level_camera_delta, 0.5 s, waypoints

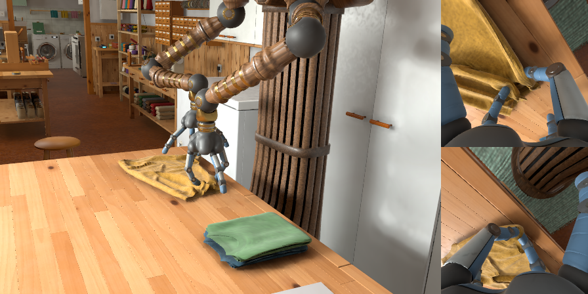R -83 547 1778, -1 100 0, 45 0 -89, 0, tips 0 1 171, 140 0 161, 0 20 177, -140 0 161. L -35 554 1461, 0 100 0, 89 0 45, 49, tips 0 40 179, 140 0 160, 0 -29 179, -138 0 161. Base. Camera 1440, 1 28 96, 100 -3 0

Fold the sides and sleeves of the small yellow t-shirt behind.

R500500500t500509493i500500500m500488494r500500500 L500496500500500500503t500503500i499500500m500499500r498500499 B500500500
